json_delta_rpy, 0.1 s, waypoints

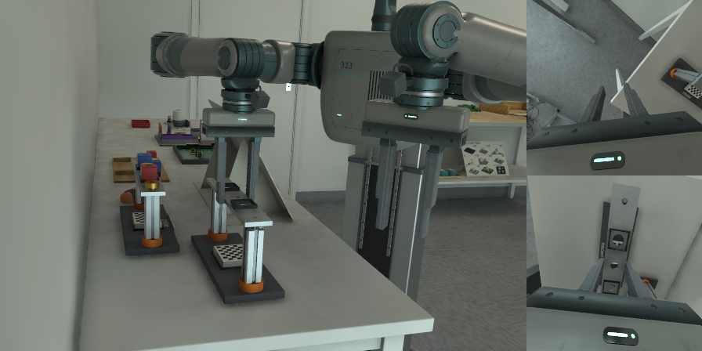R 634 -22 148, 0 0 -100, 80 -60 0, 48. L 721 337 201, -1 0 -100, 9 -100 0, 44. Base. Camera 1401 563 427, -80 -55 -24, -57 82 5

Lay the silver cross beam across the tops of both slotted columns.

{"right": {"position": {"x": -0.3, "y": -0.5, "z": -6.9}, "grip": 0.29}, "left": {"position": {"x": 0.0, "y": 0.4, "z": -0.1}, "rotation": {"roll": 0.1, "pitch": 0.0, "yaw": 0.0}}, "base": {"forward": -0.2, "left": 0.0, "turn_left": 0.1}}
